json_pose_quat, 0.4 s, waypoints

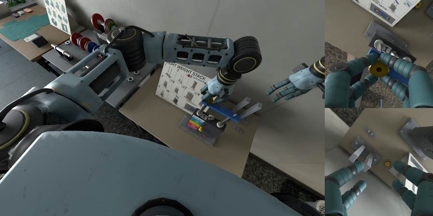R 524 -361 392, 0 0 -100, -51 86 0, 44, tips 18 -30 131, 19 30 131, -19 30 131, -19 -30 131. L 413 -92 373, 0 0 -100, 30 -96 0, 2, tips 19 9 129, 19 -9 129, -19 -9 129, -19 10 129. Base. Camera 112 19 783, 42 16 -90, 34 -94 0
{"right": {"position": [0.524, -0.361, 0.392], "rotation": [0.000, 0.264, -0.965, 0.001], "gripper": 0.044, "thumb": [0.018, -0.030, 0.131], "index": [0.019, 0.030, 0.131], "middle": [-0.019, 0.030, 0.131], "ring": [-0.019, -0.030, 0.131]}, "left": {"position": [0.413, -0.092, 0.373], "rotation": [0.001, 0.989, 0.150, 0.002], "gripper": 0.002, "thumb": [0.019, 0.009, 0.129], "index": [0.019, -0.009, 0.129], "middle": [-0.019, -0.009, 0.129], "ring": [-0.019, 0.010, 0.129]}, "base": [0.000, 0.000, 0.000]}

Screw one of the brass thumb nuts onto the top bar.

{"right": {"rotation": [0.001, 0.264, -0.965, 0.002], "thumb": [0.018, -0.030, 0.130]}, "left": {"position": [0.414, -0.091, 0.371], "rotation": [0.000, 0.957, 0.291, 0.002], "gripper": 0.011, "thumb": [0.018, 0.018, 0.131], "index": [0.019, -0.017, 0.130], "middle": [-0.019, -0.018, 0.130], "ring": [-0.019, 0.017, 0.130]}}
